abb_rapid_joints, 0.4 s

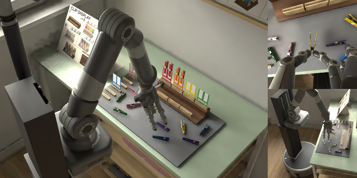R joints -4 24 11 135 -11 15 108, 461 113 72, 14 8 -99, -2 -100 -9, 4, tips 0 -16 175, 30 108 169, 0 11 177, -30 108 169. Torso joints 731. Base. Camera -231 -852 1361, 38 61 -69, 84 -54 0
MoveAbsJ [-4.0,23.9,10.8,134.7,-10.9,14.8,108.1], vmax, fine, tool0;
g_MoveTo 3.8;
Set_thumb [0.0,-15.9,175.0];
Set_index [30.3,108.3,168.9];
Set_middle [0.0,11.2,176.7];
Set_ring [-30.3,107.8,169.0];
Set_torso [730.9];
Set_base [0.0,0.0,0.0];

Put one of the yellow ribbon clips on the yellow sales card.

MoveAbsJ [15.3,24.6,21.8,129.8,14.8,22.7,84.5], vmax, fine, tool0;
g_MoveTo 0.0;
Set_thumb [0.0,1.9,167.1];
Set_index [30.3,96.1,175.5];
Set_middle [0.0,-14.6,163.3];
Set_ring [-30.3,94.9,176.0];
Set_base [0.1,0.0,0.0];
